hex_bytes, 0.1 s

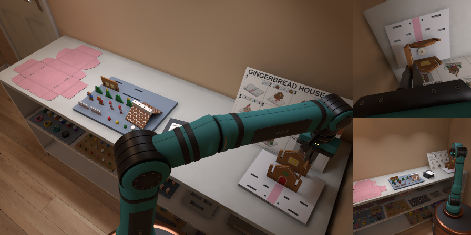R 413 790 548, 0 100 0, -78 0 63, 5. Camera 959, -3 72 69, 100 5 0

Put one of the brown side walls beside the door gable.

7FE7FF843800800800FFA
